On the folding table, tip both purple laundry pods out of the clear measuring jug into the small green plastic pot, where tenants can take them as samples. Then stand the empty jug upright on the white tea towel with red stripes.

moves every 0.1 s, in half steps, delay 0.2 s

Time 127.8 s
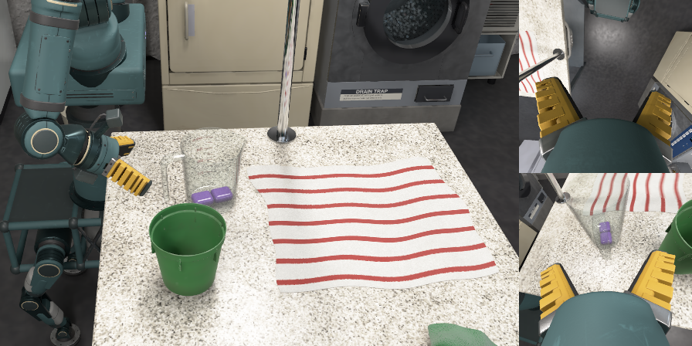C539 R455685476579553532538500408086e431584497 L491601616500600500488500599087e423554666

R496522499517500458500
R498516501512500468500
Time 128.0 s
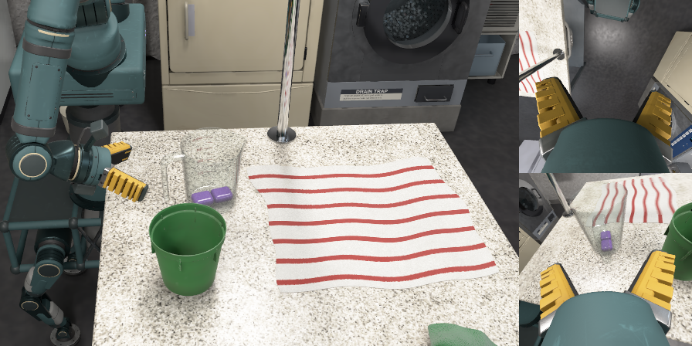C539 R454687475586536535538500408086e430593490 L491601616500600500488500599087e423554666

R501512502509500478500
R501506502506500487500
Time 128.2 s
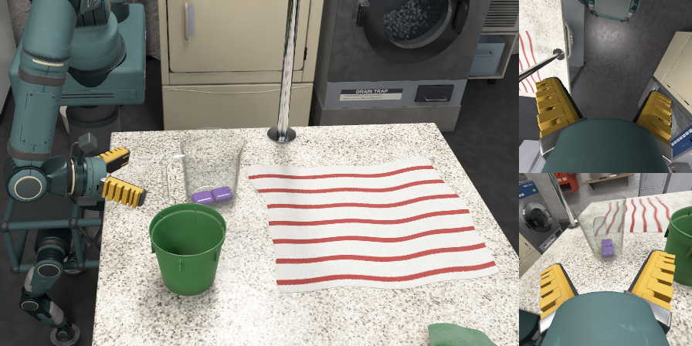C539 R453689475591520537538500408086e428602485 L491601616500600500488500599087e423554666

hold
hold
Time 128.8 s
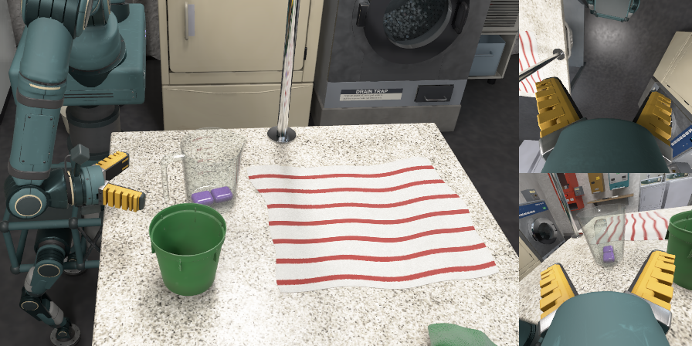C539 R453691475592509538538500408086e427608482 L491601616500600500488500599087e423554666

R541510520
R536506517
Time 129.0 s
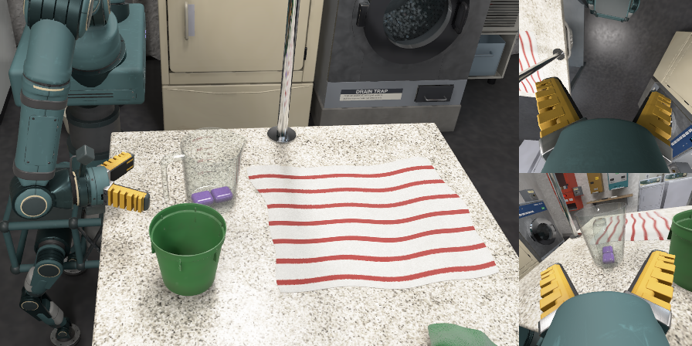C539 R456692477592508537537500407086e428609482 L491601616501600500488500599087e423554666

R532504512
R521502505
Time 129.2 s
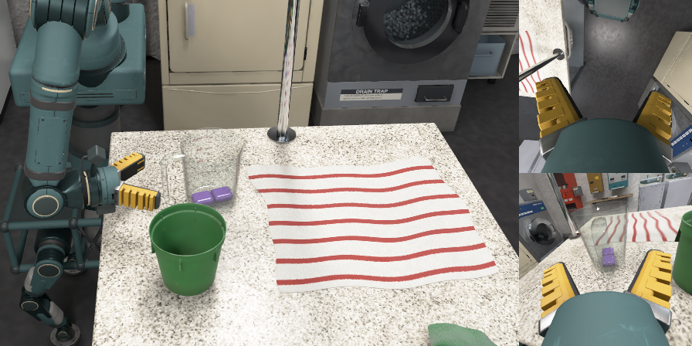C539 R461693479592508537537500407075e430609482 L491601616500600500488500599087e423554666

hold
hold
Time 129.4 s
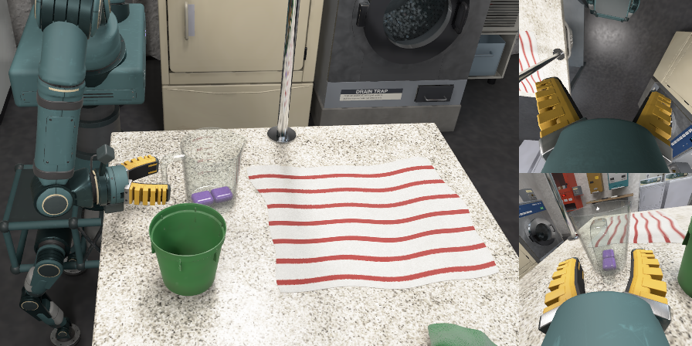C539 R464694480592508537537500407063e432609482 L491601616500600500488500599087e423554666

R498500501500502500460
R500500500500500500460
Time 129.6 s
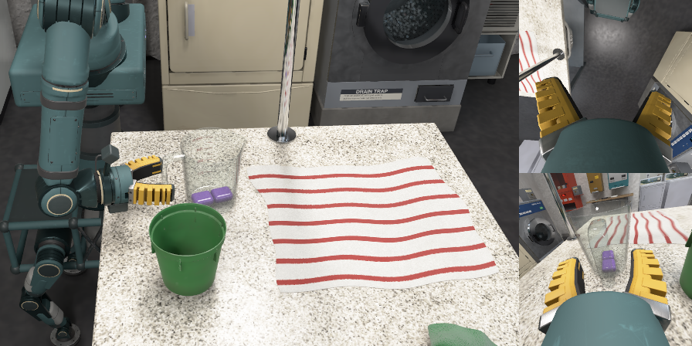C539 R465694480592509537537500407062e432609482 L491601616500600500488500599087e423554666

R500500500500500500460
hold
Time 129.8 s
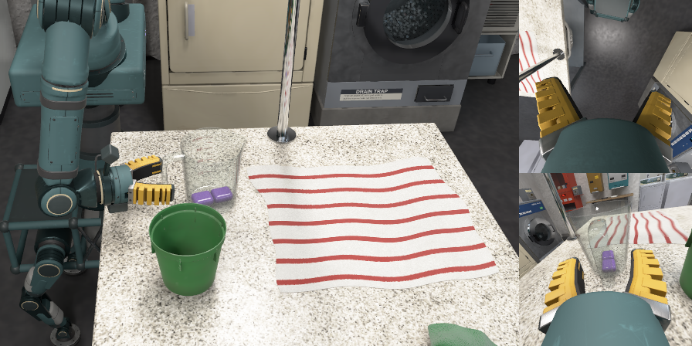C539 R465694480593508537537500407062e432609482 L491601616500600500488500599087e423554666

R500500500500500500460
R500500500500500500460
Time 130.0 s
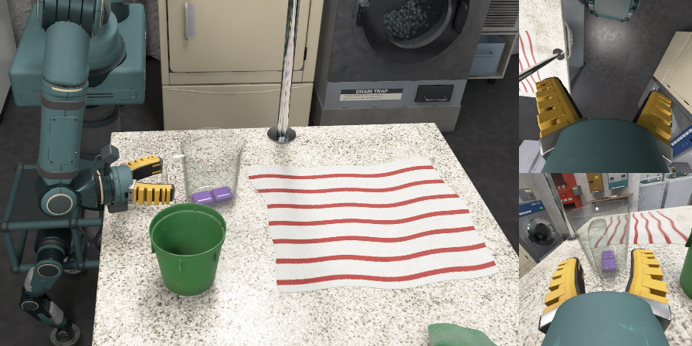C539 R465694480593509537537500407061e432609482 L491601616500600500488500599087e423554666

R500500500500500500477
hold
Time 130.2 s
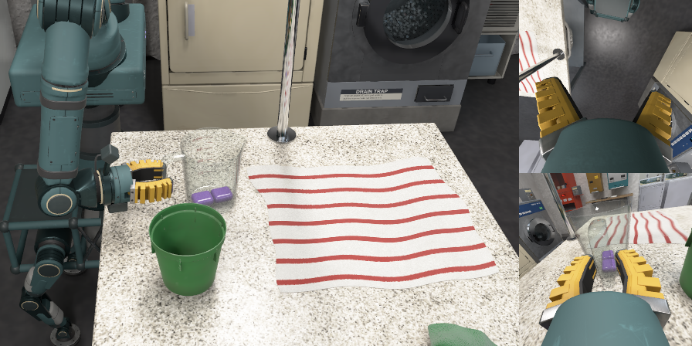C539 R465694480593509537537500407023e432609482 L491601616500600500488500599087e423554666

hold
hold
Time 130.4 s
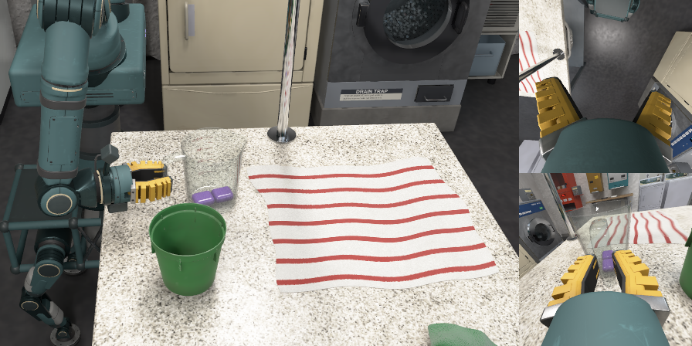C539 R465694480593509537537500407019e432608482 L491601616500600500488500599087e423554666

R500486500
R500474500
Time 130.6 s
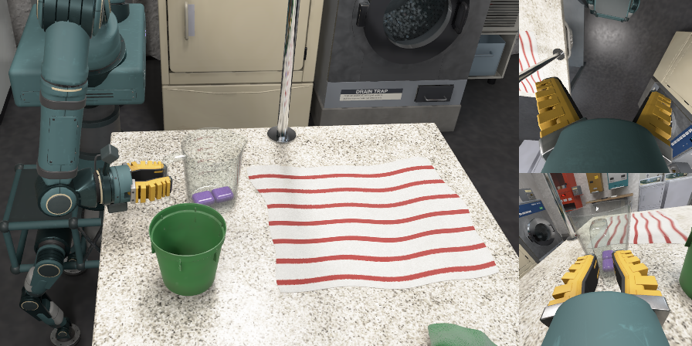C539 R465694480593509537537500407018e432608482 L491601616500600500488500599087e423554666

R500464500
R501466502
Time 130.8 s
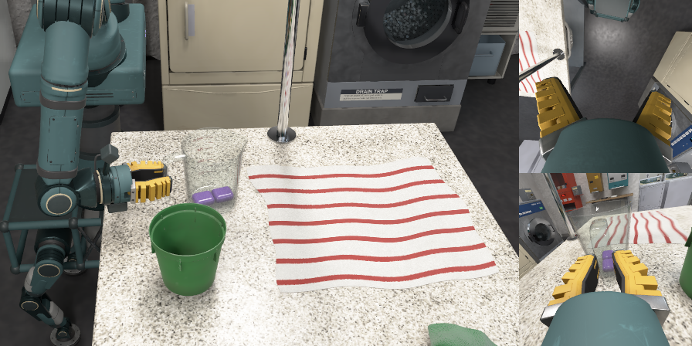C539 R465693480593509537537500407018e432608483 L491601616500600500488500599087e423554666

R500478500
hold
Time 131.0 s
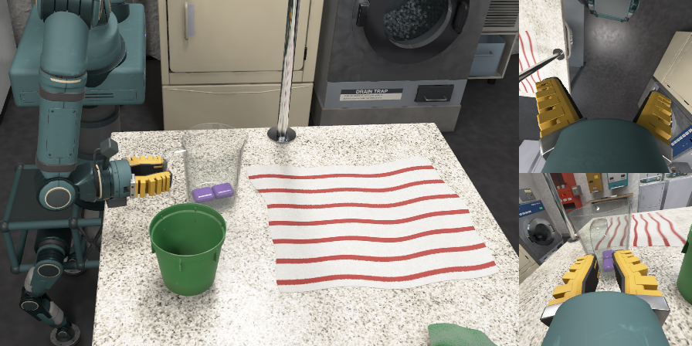C539 R465690480593509537537500407018e432604484 L491601616500600500488500599087e423554666

hold
hold
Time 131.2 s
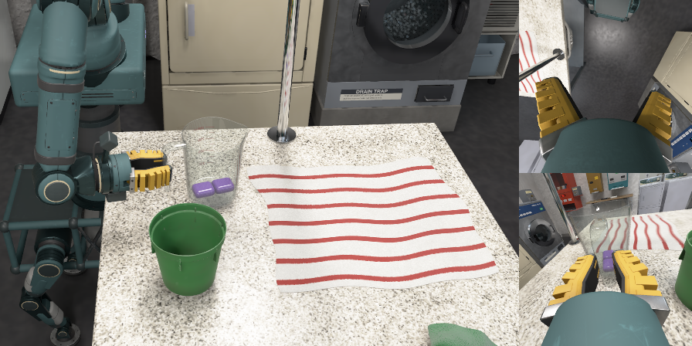C539 R465687480593509537537500407018e432602485 L491601616500600500488500599087e423554666

R499482496500500500500
R499462490498498505500
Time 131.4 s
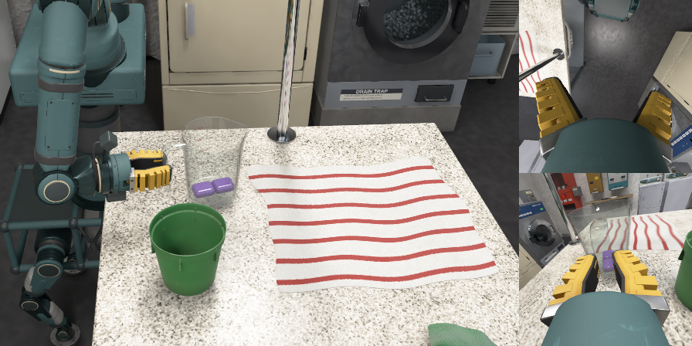C539 R465687480593509537537500407018e432602485 L491601616500600500488500599087e423554666

R495438480495496510500
R493420473495496515500
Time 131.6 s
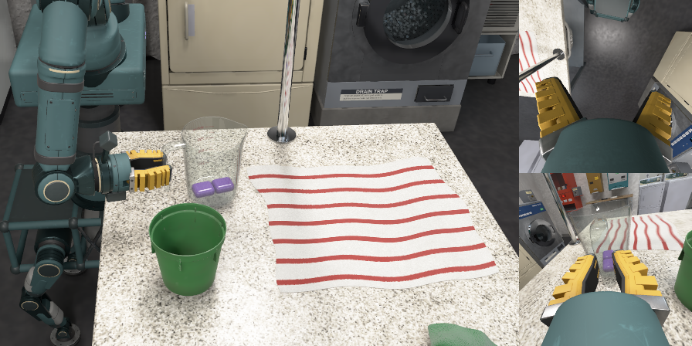C539 R465686480593509537537500407018e431601486 L491601616500600500488500599087e423554666

R491402461491496518500
R488394453490496520500
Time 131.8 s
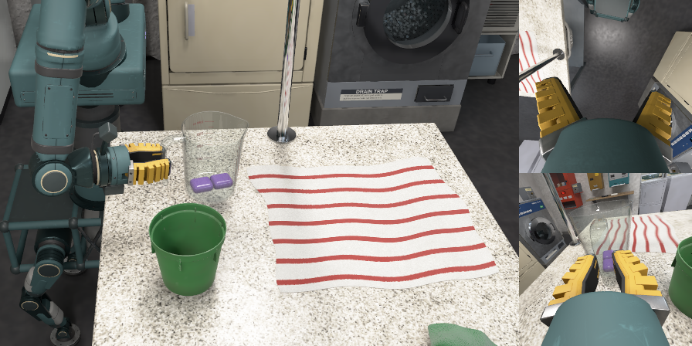C539 R464680478592514538538500408018e431595489 L491601616500600500488500599087e423554666

R485390444489494523500
R484392438488494525500
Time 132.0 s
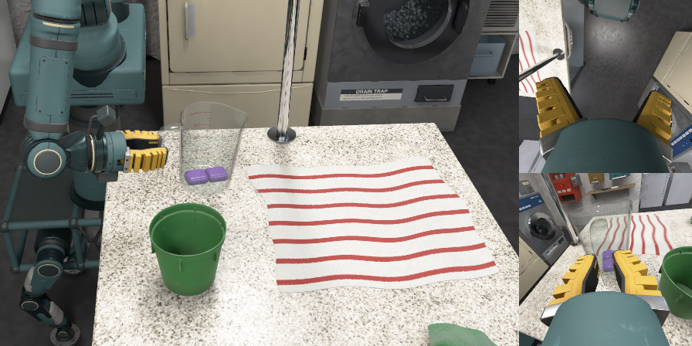C539 R464671474590521539539500408018e430586495 L491601616500600500488500599087e423554666

R484398429487494528500
R482406424485494531500
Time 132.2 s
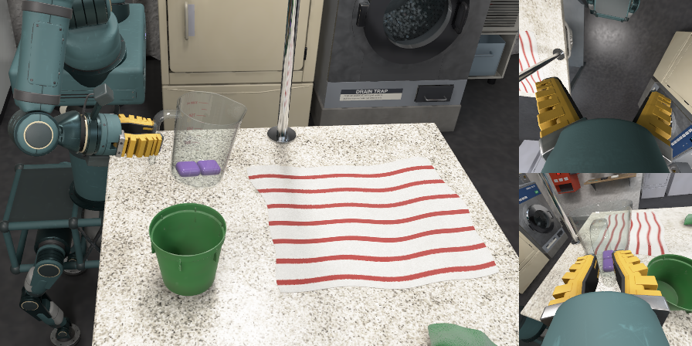C539 R462660469587530539541500409018e428578501 L491601616500600500488500599087e423554666

R479414416484494533500
R478428414483494536500
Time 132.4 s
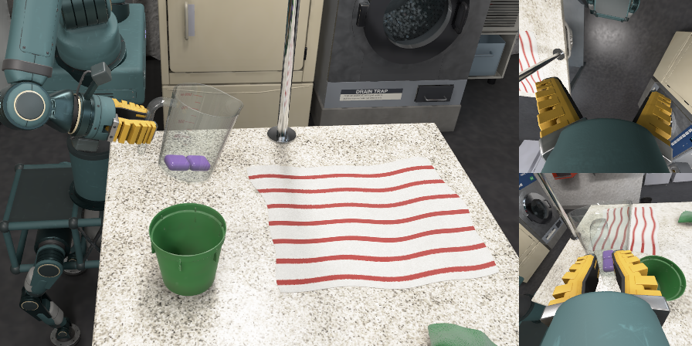C539 R460647460581544539544500410018e426572508 L491601616500600500488500599087e423554666

R478444414481492536500
R479460416480492534500
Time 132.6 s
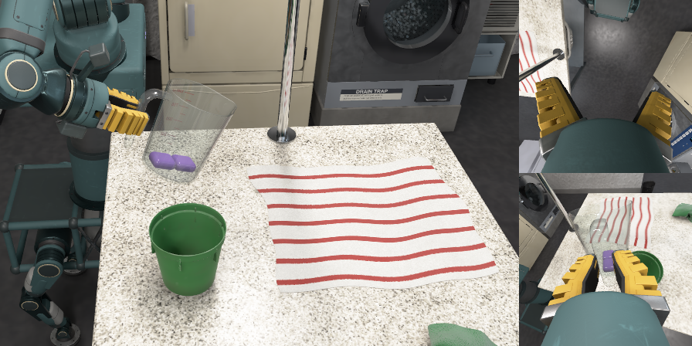C539 R458640453575554538545500411018e426572508 L491601616500600500488500599087e423554666

R482478417478494535500
R481494422478494535500
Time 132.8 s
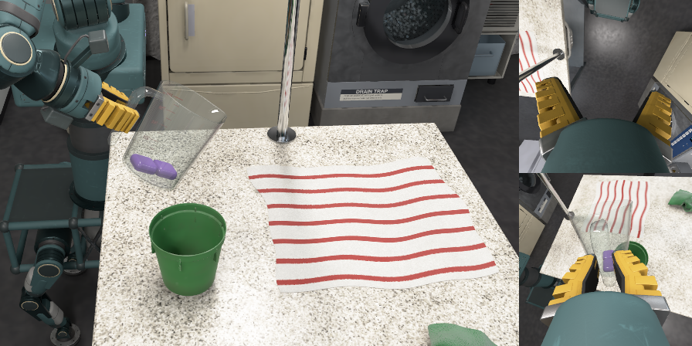C539 R456634445566566536548500412018e427573507 L491601616501600500488500599087e423554666

R482510426478494535500
R484524431478494535500
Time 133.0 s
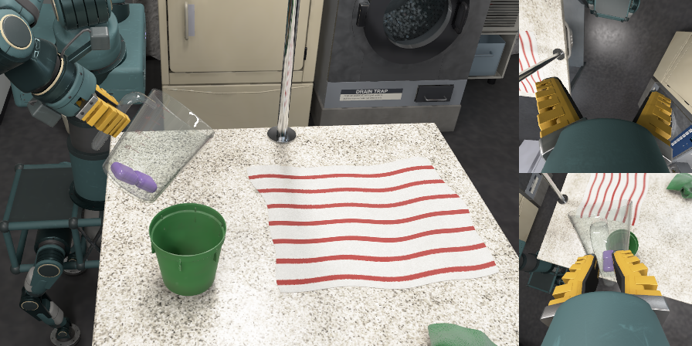C539 R454631436556576532550500413018e428577503 L491601616501600500488500599087e423554666

R486534441479494531500
R488538453482494527500
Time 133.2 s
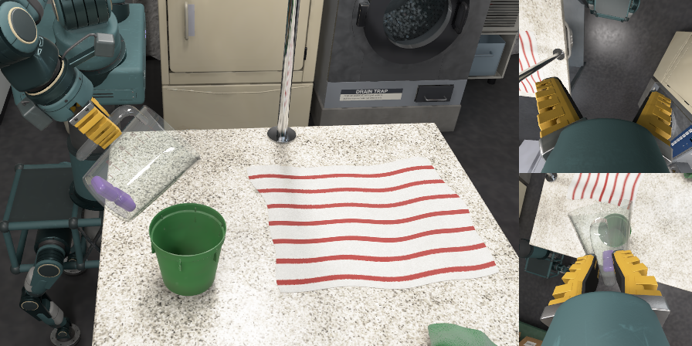C539 R452631428545585527552500414018e430581499 L491601616501600500488500599087e423554666

R491536467486496520500
R495528479490496514500
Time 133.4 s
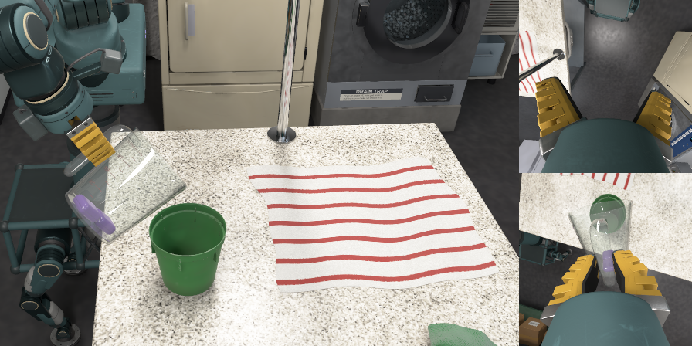C539 R450634422533592521553500415018e432585496 L491601616500600500488500599087e423554666

R496516489
R499506496499500503500
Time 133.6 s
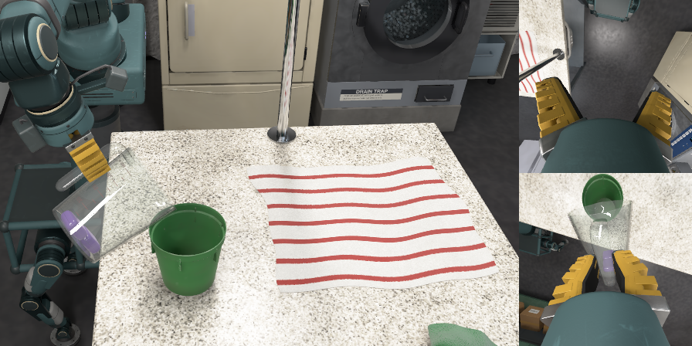C539 R449638418526595517555500416018e434588495 L491601616500600500488500599087e423554666

hold
hold
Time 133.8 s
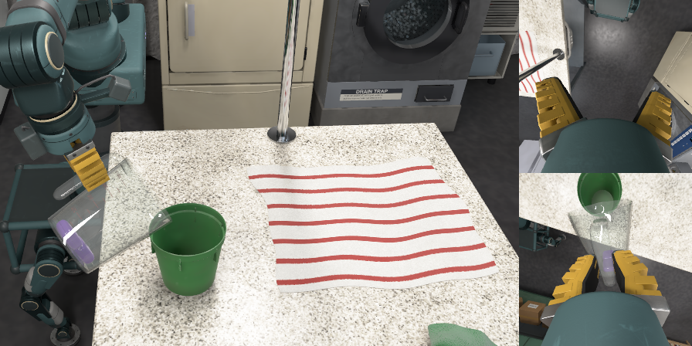C539 R449640417522596515556500417018e435589494 L491601616500600500488500599087e423554666

R506494506496500506500
R515488512492500513500
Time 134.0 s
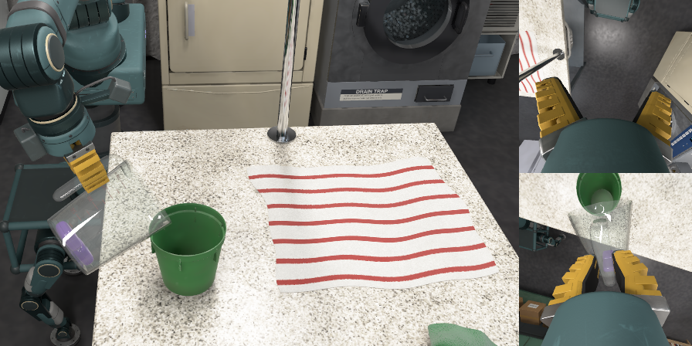C539 R449640417522596515555500417018e435589494 L491601616500600500488500599087e423554666

R529484522486500522500
R539486527483500525500
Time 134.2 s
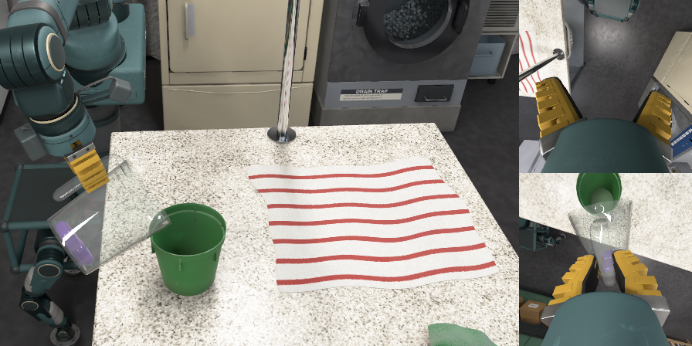C539 R449640417521597514555500417018e435588495 L491601616500600500488500599087e423554666

R542490528481500526500
R539494527483500525500
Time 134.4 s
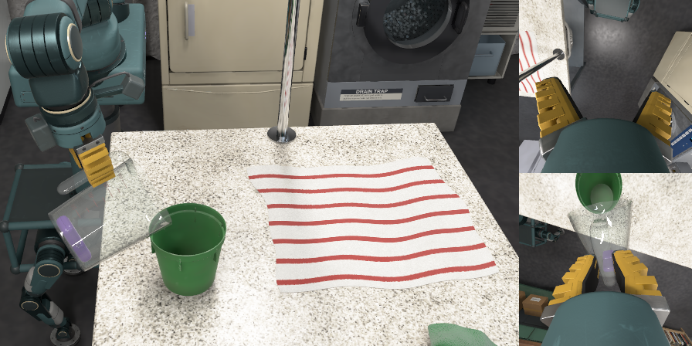C539 R452638419514599509555500417018e438585498 L491601616501600500488500599087e423554666

R534498524486500522500
R531500521488500519500
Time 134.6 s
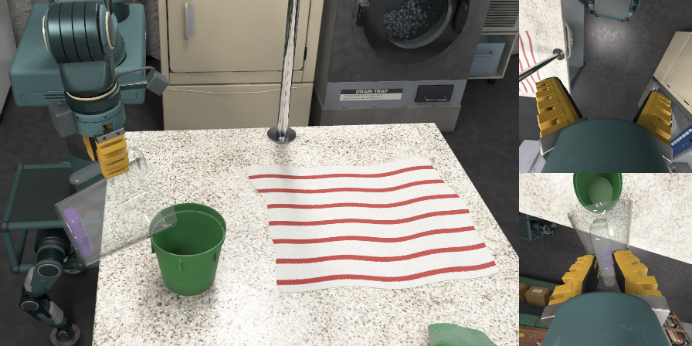C539 R456637422504600502555500417018e441581504 L491601616500600500488500599087e423554666

R527500518489500517500
R524500515491500516500
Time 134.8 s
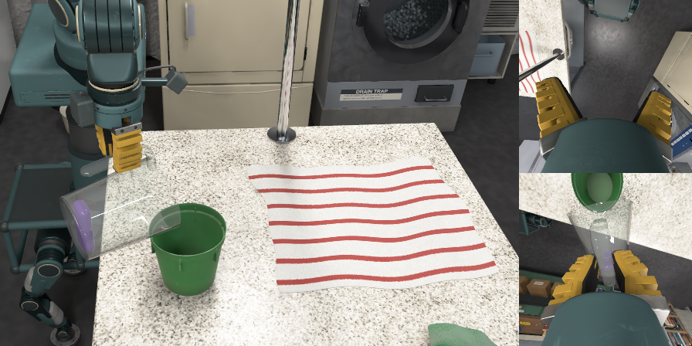C539 R460637424496600497555500417018e443578507 L491601616500600500488500599087e423554666

R522498514492500513500
R522498515492500513500
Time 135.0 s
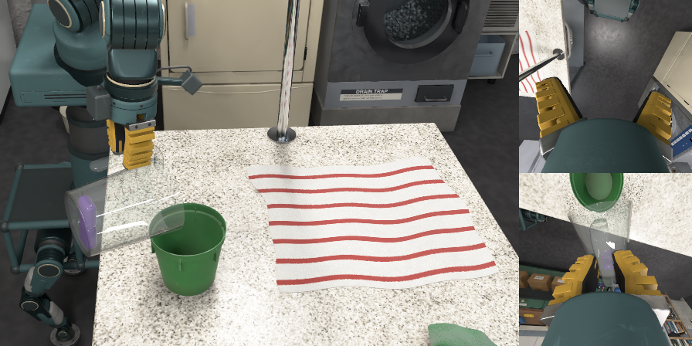C539 R463637426490599493555500417018e445576510 L491601616500600500488500599087e423554666

R522496515492500513500
R522496515491500516500
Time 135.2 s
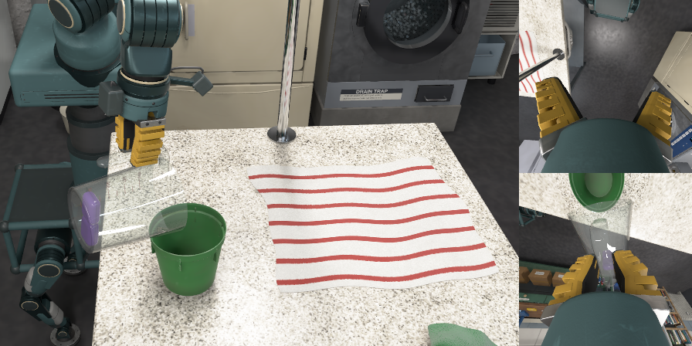C539 R465637427485598490555500417018e447576512 L491601616500600500488500599087e423554666

R520496514491500516500
R522498515490500514500
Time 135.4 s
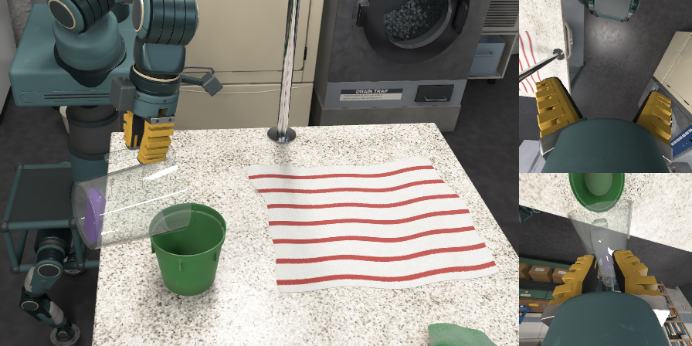C539 R467637429481597487555500417018e448575513 L491601616500600500488500599087e423554666

R522498514490500514500
R522498515490498514500
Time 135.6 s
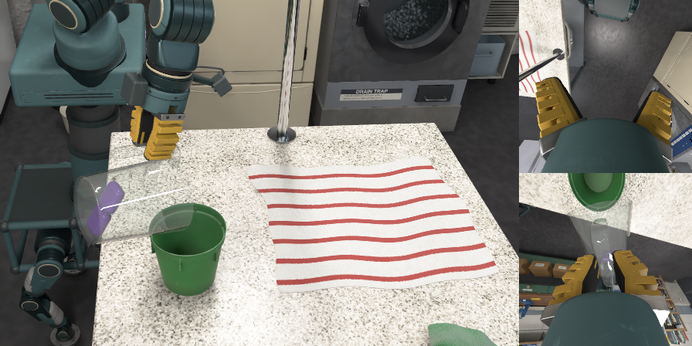C539 R469637430475595484555500417018e450575515 L491601616500600500488500599087e423554666

R520498514492500513500
R517498513493500511500
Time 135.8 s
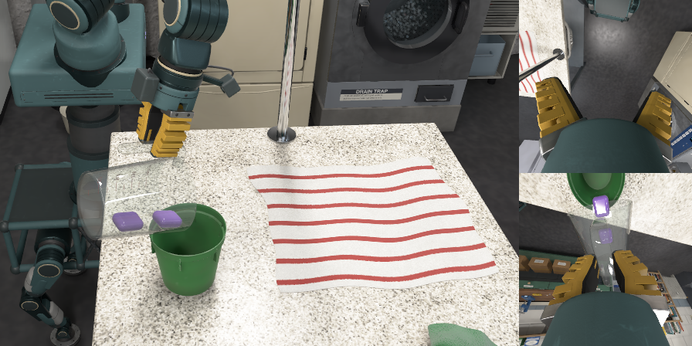C539 R472637432471594480555500417018e452575517 L491601616500600500488500599087e423554666

R511498507496500506500
hold
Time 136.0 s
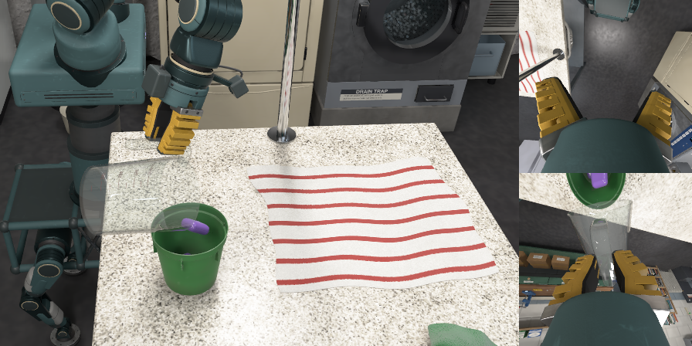C539 R474637433466591477555500417018e453574518 L491601616500600500488500599087e423554666

hold
hold
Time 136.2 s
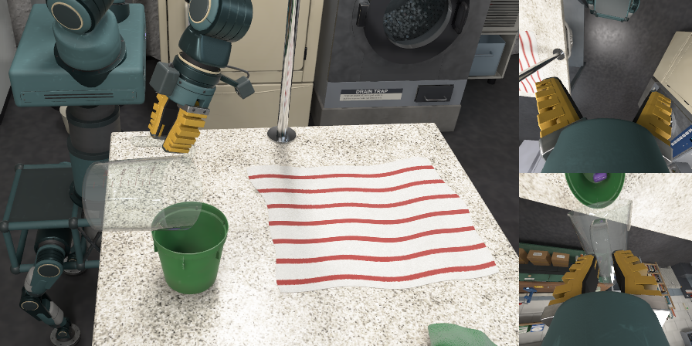C539 R475637434464590476555500417018e455575519 L491601616500600500488500599087e423554666

R500500500
R503500503
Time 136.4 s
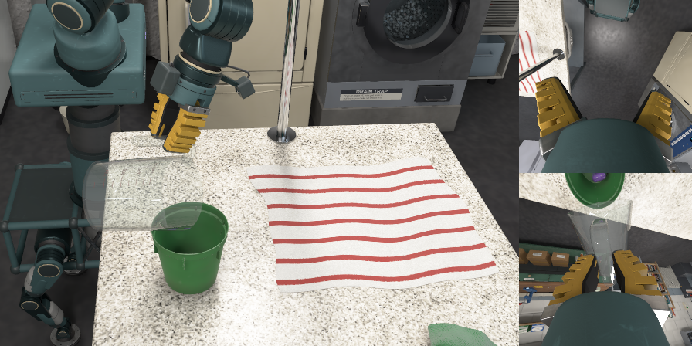C539 R475636434464590476555500417018e455575519 L491601616500600500488500599087e423554666

R512496509504504494500
R523494517510506486500
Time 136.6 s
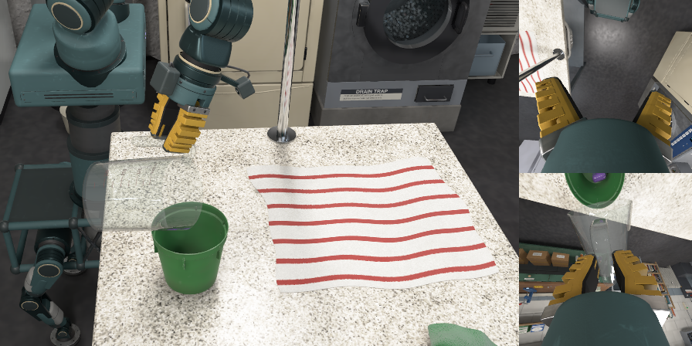C539 R475637434464590476555500417018e455575519 L491601616500600500488500599087e423554666

R536492525516510473500
R551496535520512466500
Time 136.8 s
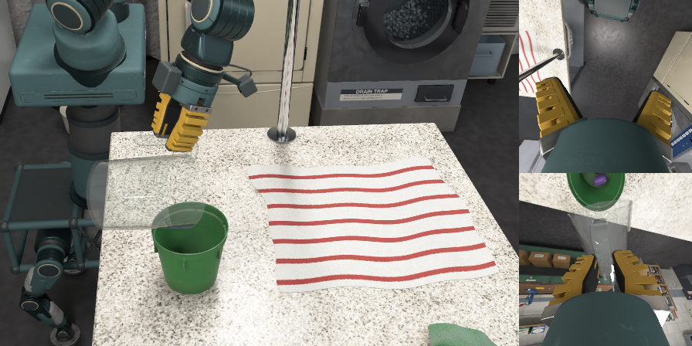C539 R477636435466592478554500416018e455575519 L491601616500600500488500599087e423554666

R565500545523516458500
R574508553525516455500
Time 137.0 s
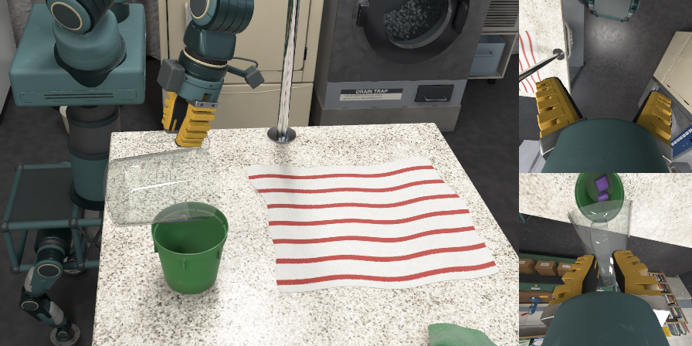C539 R481636438475596485551500414018e453574519 L491601616500600500488500599087e423554666

R578514553524518453500
R579520555523518452500
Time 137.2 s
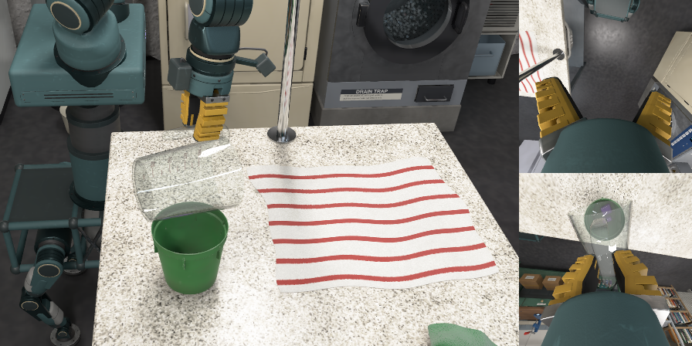C539 R488636443490599494546500411018e452574518 L491601616500600500488500599087e423554666

R579526555521518450500
R579532555518516449500
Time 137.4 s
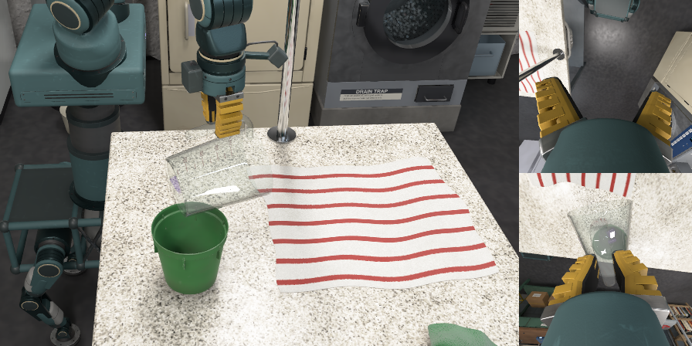C539 R496638448506600503540500409018e450573518 L491601616500600500488500599087e423554666

R575536552516516450500
R575542552516518448500
